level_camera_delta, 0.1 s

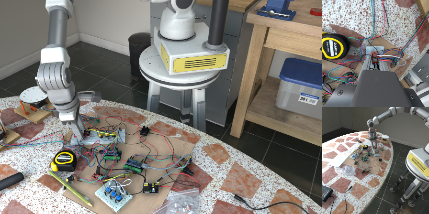R -241 597 630, 6 97 22, -7 -21 97, 24. Camera 625, 0 62 79, 100 -1 0

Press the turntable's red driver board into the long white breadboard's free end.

R501510503496499501503
